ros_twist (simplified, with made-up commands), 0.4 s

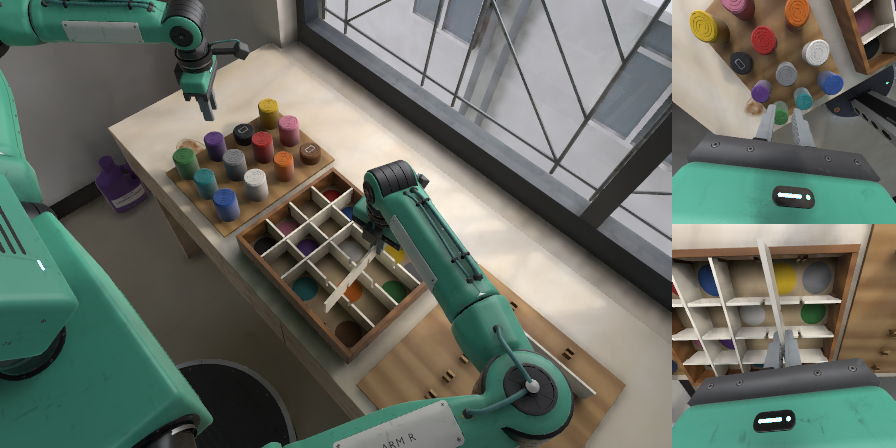R 578 -75 127, 0 0 -100, 15 -99 0, 5. L 504 378 228, 0 -1 -100, -71 -71 1, 25. Base. Camera 191 -337 935, 38 38 -85, 73 -68 2

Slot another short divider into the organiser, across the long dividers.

right_twist: {linear: {x: 0.000, y: 0.082, z: -0.043}, angular: {x: -0.01, y: 0.00, z: -0.32}}
right_gripper: {position: 0.000}
left_twist: {linear: {x: 0.000, y: 0.000, z: 0.000}, angular: {x: 0.00, y: 0.00, z: 0.00}}
left_gripper: {position: 0.025}
cmd_vel: {linear: {x: 0.000, y: 0.000}, angular: {z: 0.000}}
